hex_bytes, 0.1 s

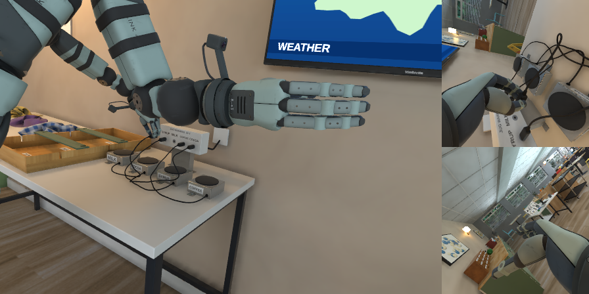R 127 -8 294, 98 -13 12, 12 0 -99, 81, tips 13 -10 103, 18 89 104, 3 90 105, -11 90 102. L -242 211 947, 20 92 33, -85 0 52, 10, tips 13 -29 104, 19 -51 105, 6 -52 105, -8 -36 47. Base. Camera 1192, 3 23 97, 99 -13 0

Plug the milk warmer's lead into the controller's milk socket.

7FD7FF8058008008000008008008008008008008008008008008008007867C48967ED8157F5FFF80D7E67F380080D7F3800800800800800800800800800
